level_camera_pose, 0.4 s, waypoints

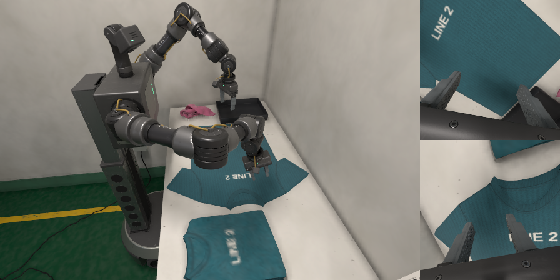R 202 718 660, 26 97 3, -96 26 -10, 50. L 76 548 1009, -1 100 0, -48 0 88, 88. Base. Camera 875, -2 61 79, 100 3 0
R550680415526597503404526490050 L519637502499600500452500588088 B500500500

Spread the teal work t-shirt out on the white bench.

R556683415519598502402519490047 L526648516500600500432500573079 B500500501
